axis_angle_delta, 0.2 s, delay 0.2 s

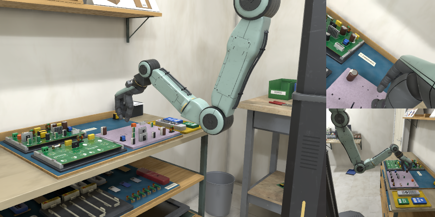R 634 -61 92, 7 -1 -100, 97 -25 7, 8, tips 20 37 148, 21 75 150, 8 52 89, -13 48 79. Base. Camera -158 1022 418, 47 -86 -21, -87 -49 1

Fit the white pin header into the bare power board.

position: -0.5 -9.5 -0.4; rotation: -0.28 -0.11 0.96 1.0; gripper: 0.8; thumb: 0.0 0.0 0.0; index: 0.0 -0.1 0.0; middle: 0.0 0.0 0.0; ring: 0.0 0.0 0.0
base: 0.0 0.0 0.0
